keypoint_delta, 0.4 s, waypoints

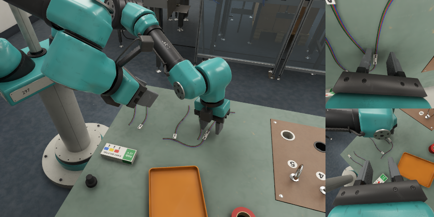R -46 346 410, 58 70 41, 58 1 -82, 40. L 155 553 489, 13 99 -9, 81 -16 -56, 40. Camera 1400, -1 70 72, 100 1 0

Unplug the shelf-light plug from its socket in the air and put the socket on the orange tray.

R500500500 L501497498495508512477499515
